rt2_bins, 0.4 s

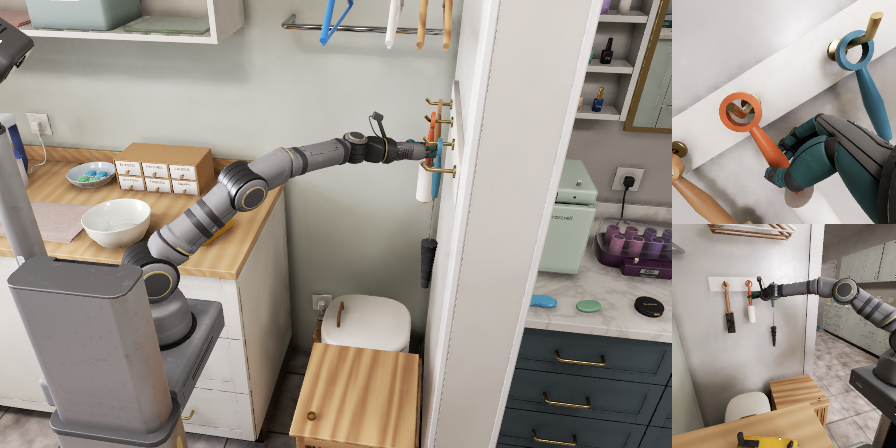R 540 -564 1230, 84 -49 -22, -51 -86 -1, 16, tips 13 24 104, 18 51 105, 3 52 105. Camera -797 -532 1812, 84 13 -53, 16 -99 0

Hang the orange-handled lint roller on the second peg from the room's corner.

0 128 116 122 128 128 128 253 128 128 128 128 128 128 128 128 128
